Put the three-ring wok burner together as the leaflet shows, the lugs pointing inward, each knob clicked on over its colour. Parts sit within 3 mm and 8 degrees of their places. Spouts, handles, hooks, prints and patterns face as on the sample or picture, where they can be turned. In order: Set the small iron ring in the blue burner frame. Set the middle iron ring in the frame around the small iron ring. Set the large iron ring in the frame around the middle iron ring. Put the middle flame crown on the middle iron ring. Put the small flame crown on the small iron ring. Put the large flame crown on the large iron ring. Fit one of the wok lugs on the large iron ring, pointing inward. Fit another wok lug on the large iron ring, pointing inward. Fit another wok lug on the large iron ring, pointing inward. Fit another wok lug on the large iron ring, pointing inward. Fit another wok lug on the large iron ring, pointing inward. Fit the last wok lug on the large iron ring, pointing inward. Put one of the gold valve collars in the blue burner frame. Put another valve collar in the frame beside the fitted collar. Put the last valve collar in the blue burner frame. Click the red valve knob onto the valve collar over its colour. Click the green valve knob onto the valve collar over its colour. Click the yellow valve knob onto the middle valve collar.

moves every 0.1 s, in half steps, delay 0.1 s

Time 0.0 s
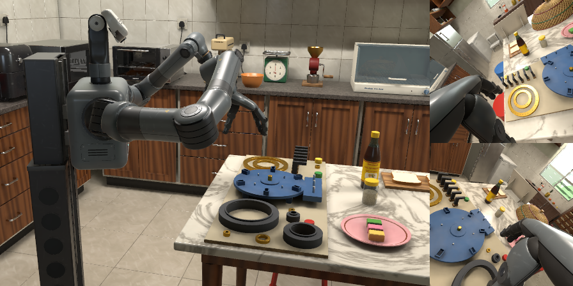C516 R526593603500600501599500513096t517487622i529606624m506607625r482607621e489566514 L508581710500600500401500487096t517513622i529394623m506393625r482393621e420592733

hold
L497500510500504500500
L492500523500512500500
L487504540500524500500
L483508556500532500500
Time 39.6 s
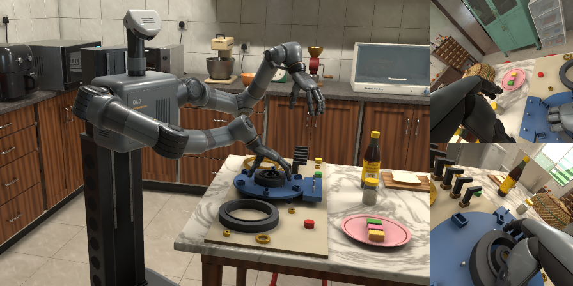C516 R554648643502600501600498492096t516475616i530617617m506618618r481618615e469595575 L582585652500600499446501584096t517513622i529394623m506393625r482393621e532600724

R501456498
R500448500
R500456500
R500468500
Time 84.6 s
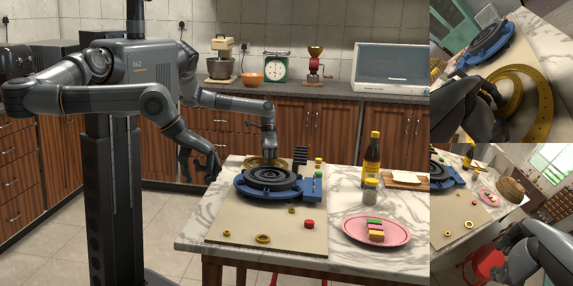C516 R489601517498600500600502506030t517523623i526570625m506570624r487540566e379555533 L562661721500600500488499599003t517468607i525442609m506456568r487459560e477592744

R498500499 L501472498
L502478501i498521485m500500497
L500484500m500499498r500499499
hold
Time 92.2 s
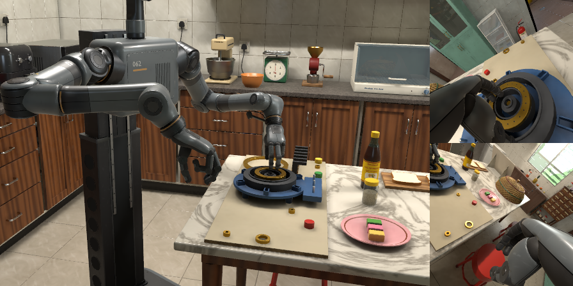C516 R489601517498600500600502506030t517523623i526570625m506570624r487540566e379555533 L556635651498600500488499599082t517503623i528406625m506403624r487460567e492596736

L484498413500492500500t500487500i499510499m500512500
L481506398499490498500t500495500i500499500m500504500
L481510392499488498500t500489500i500504500m500504500r500500499e524538434
L479512391498490499500t499499500i500502500r500499500e522540425
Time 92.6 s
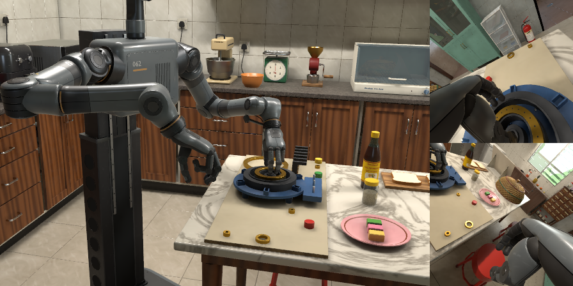C516 R489601516498600500600502506030t517523623i526570625m506570624r487540566e379555533 L552635632498600500482499598062t517492624i527413625m506414624r487460567e497600728

L477512391498490499500t500496500m500505500r500499500
L479512391501490498500t500496500i500502500m500503500r500500501
L480512389501490498500t501481498i499508500m500509499r500500498
L480512389498490499500t500499500i500501500m500501500r500501500
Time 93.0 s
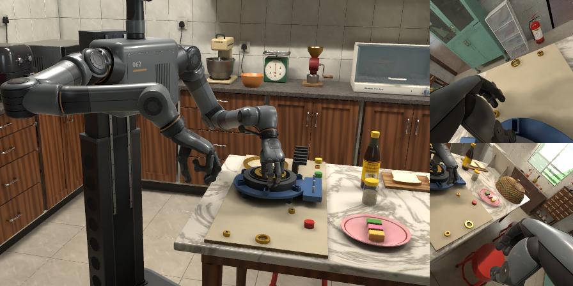C516 R489601517498600500600502506030t517523623i526570625m506570624r487540566e379555533 L548638609498600501474499597052t517487624i527418625m506418624r487459567e503608711

L479514391498488499500i500500499
L479514393498488499500i500498500r500500501
L479512391499490498500i500499500
L479512391499490498500t500502500
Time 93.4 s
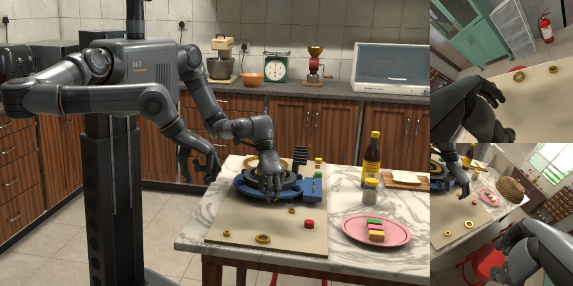C516 R489601516498600500600502506030t517523623i526570625m506570624r487540566e379555533 L544641585498600500466499594051t517486624i527419624m506419624r487460566e505611691

L479516391498490499500
L479520391498490499500e512480414
L481528400498490499500e532468428
R500500500 L485540415498492499500e531466438
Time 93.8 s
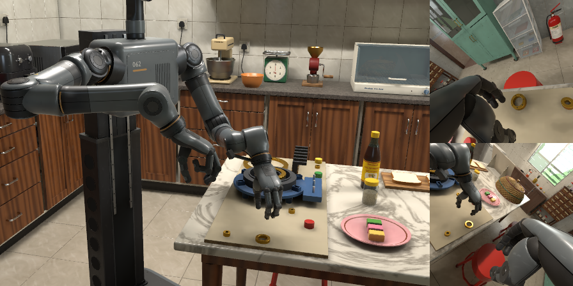C516 R489601516498600500600502506030t517523623i526570625m506570624r487540566e379555533 L539644561499600500459500591052t517487624i527419625m506419624r487460567e506609671

L491546440498494499500e524470455
L496540470498496499500e522478479
L500530492e518488496
hold
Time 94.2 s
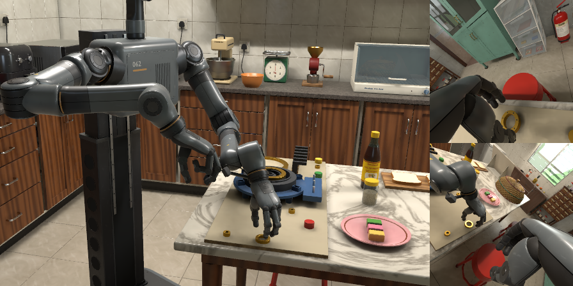C516 R489601516498600500600502506030t517523623i526570625m506570624r487540566e379555533 L537653550500600500456500590052t517487624i527419625m506419624r487460567e512603661

R501498502
hold
R500500500
R498500499 L502506501
L503518503499498502500
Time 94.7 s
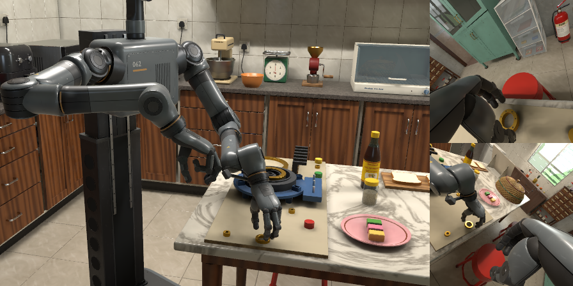C516 R489601516498600500600502506030t517523623i526570625m506570624r487540566e379555533 L537654550500600500456500590052t517487624i527419625m506419624r487460567e513602661

L503526503
L501528502
L500520500
L500510500
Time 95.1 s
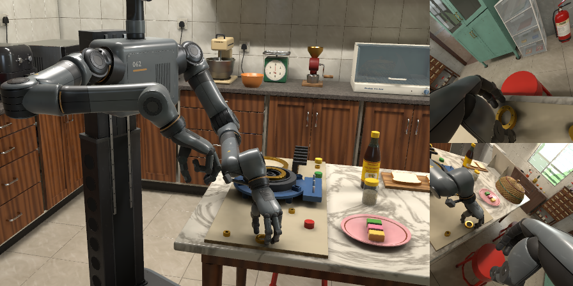C516 R489601516498600500600502506030t517523623i526570625m506570624r487540566e379555533 L538659550499600499455500589052t517487624i527419625m506419624r487460567e512603661

hold
hold
Lt500497500i500502500m500502500
Lt500492500i499508500m500507500
Lt500488500i499512500m500512500
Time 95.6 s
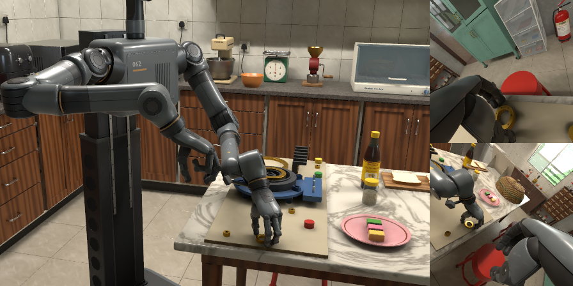C516 R489601517498600500600502506030t517523623i526570625m506570624r487540566e379555533 L538659550499600499455500589052t517488624i527420625m506419624r487460567e512603660

Li499512500m500512500
Lt501488500i499507500m500507500
Lt501487500i499505500m500497500
Lt502487498i500505499m500505498r500500499
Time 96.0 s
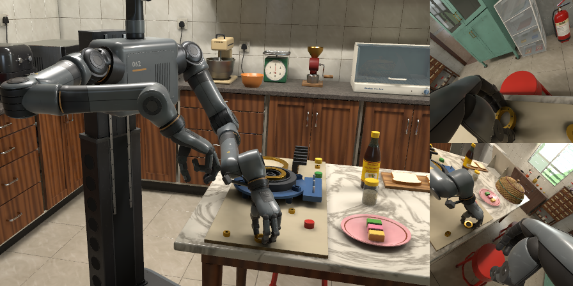C516 R488601517498600500600502506030t517523623i526570625m506570624r487540566e379555533 L538659550499600499455500589039t516486624i526430625m506430625r487460567e512603660

Lt503473494i499512497m500512496r500500497
Lt505460487i499518494m500518493
Lm500516494r500500497
Lt505459486i498519494m500518494r500500497
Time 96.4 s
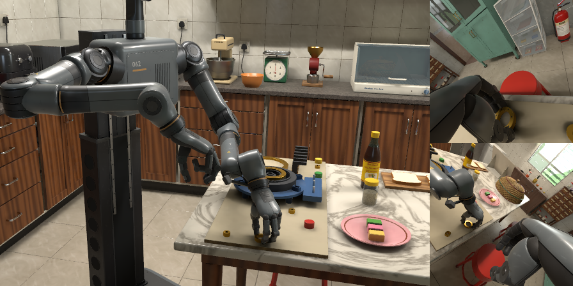C516 R488601517498600500600502506030t517523623i526570625m506570624r487540566e379555533 L538659550498600500455500589035t516484624i525433624m506432624r487460564e512603660

Lr500500497
Lr500500497
Lm500518493r500500497
Lt504460487i499518494m500517493
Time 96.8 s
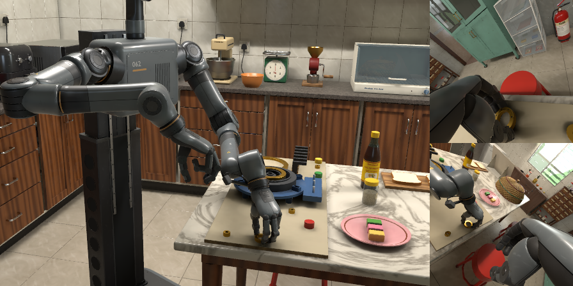C516 R488601517498600500600502506030t517523623i526570625m506570624r487540566e379555533 L538659550499600499455500589034t516484624i525433624m506432624r487460560e512603660

Lt504462488i499517495r500499498
L502500501
L502490501t504463489i499516495m500516494r500499498
L500480500t504466490i499515495m500515494r500499498
R502500501 L500476500t503474494i499512497m500512496
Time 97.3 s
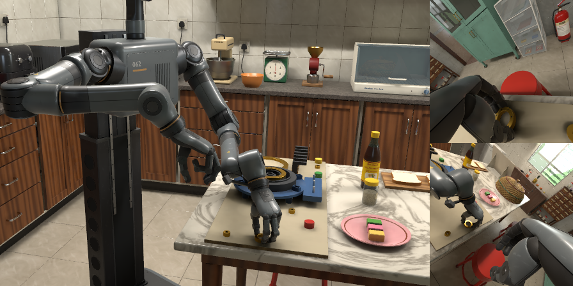C516 R489601516498600500600502506030t517523623i526570625m506570624r487540566e379555533 L538658550499600500455500589035t516483624i525433625m506432624r487459558e512603661

L499484502t502476495i499510497m500511496r500499499
Lt502475495i499511497
L500500500
R500500500 Lt503472493i499513496m500513495
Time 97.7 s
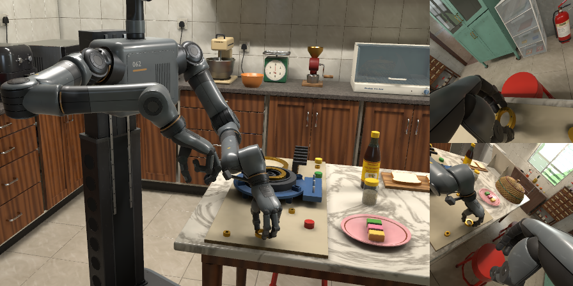C516 R489601516498600500600502506030t517523623i526570625m506570624r487540566e379555533 L538655550499600499455500589035t516484624i525432625m506431625r486457556e513603661

Lt503470493
Li499514496m500514495
L498498499
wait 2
R498500499 L498500499
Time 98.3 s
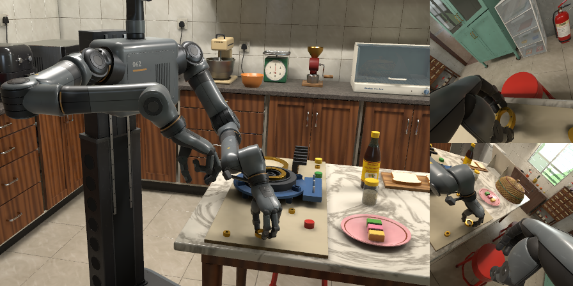C516 R489601516498600500600502506030t517523623i526570625m506570624r487540566e379555533 L538655550499600499455500589035t515484624i525433625m506431625r486457556e513603661

hold
hold
L502496515
L508490533
L513484559
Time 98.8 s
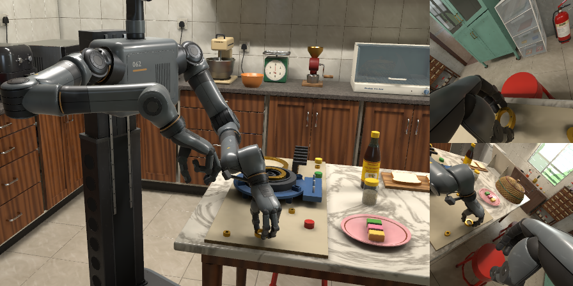C516 R489601516498600500600502506030t517523623i526570625m506570624r487540566e379555533 L537655551499600499455500589035t515484624i525433625m506431625r486457556e513603662

R501498502 L516478581
L520474596t504468492m500515494
L520470605t505465490i499516495m500517493e517500602
L519470607t505461488i499518494m500518492
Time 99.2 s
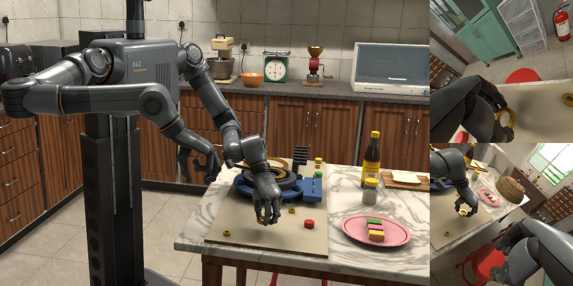C516 R489601516498600500600502506030t517523623i526570625m506570624r487540566e379555533 L541650567499600499455501589035t515484624i525433625m506431625r486457556e515606678

L519470607t505460487i499519494m500519492
R498500499 L520470605
L521470607
L521470607
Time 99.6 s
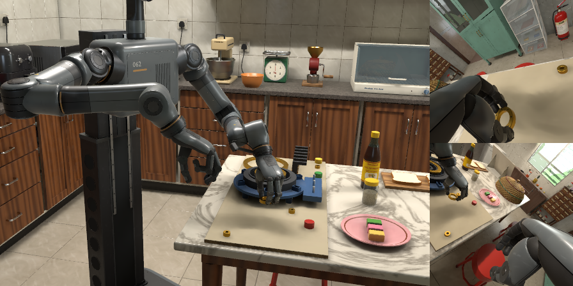C516 R489601516498600500600502506030t517523623i526570625m506570624r487540566e379555533 L545644590499600499455501589034t515483624i525433625m506431625r486457556e516603700

L521472607
L521472607t505462488i499518494
L521472607
L521474607t505463489m500518493
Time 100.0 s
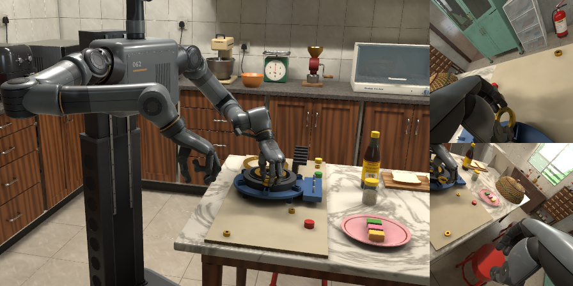C516 R489601516498600500600502506030t517523623i526570625m506570624r487540566e379555533 L549638613499600499455501589034t515483624i525433625m506431625r486457556e514595722

L520480605
L517496591
L514512574t504464490i499517495m500517493
L509524546
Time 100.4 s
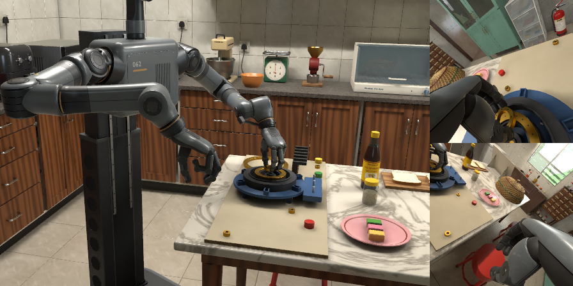C516 R489601516498600500600502506030t517523623i526570625m506570624r487540566e379555533 L553634635499600499455501589035t516483624i525433625m506431625r486457556e508582740

L505528520
L503518505t504471493i499513496m500514495
L502506501t503474494i499512496m500513495
L500500500
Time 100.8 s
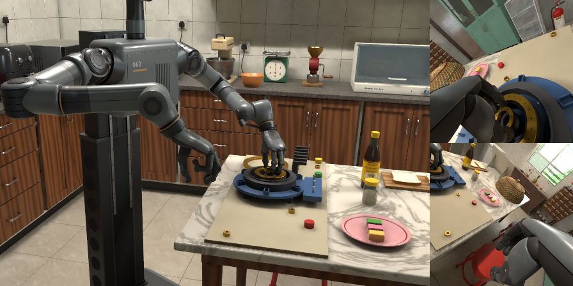C516 R489601516498600500600502506030t517523623i526570625m506570624r487540566e379555533 L555639641499600499455500589035t516483624i525433625m506431625r486457556e505580743

Lt503473494i499512497
Lt503471493i499513497m500514495
R502500501 L499500502t503470493
L499504502499500498500i499514496
